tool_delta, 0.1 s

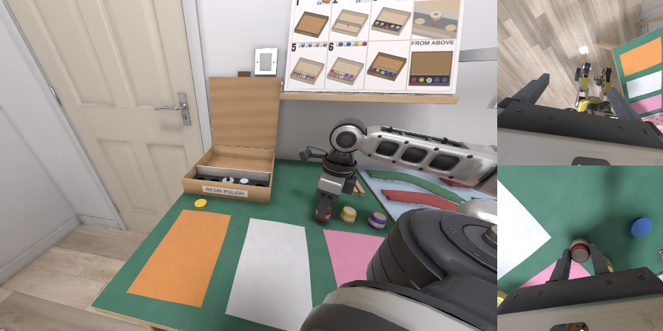R 205 325 331, 0 100 0, 58 0 82, 35. L -367 -11 -32, 0 100 0, 74 0 67, 110. Base. Head -42 30. Camera 368, 0 50 87, 100 0 0

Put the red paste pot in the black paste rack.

R501500471500500500494 L500500500 B500500500
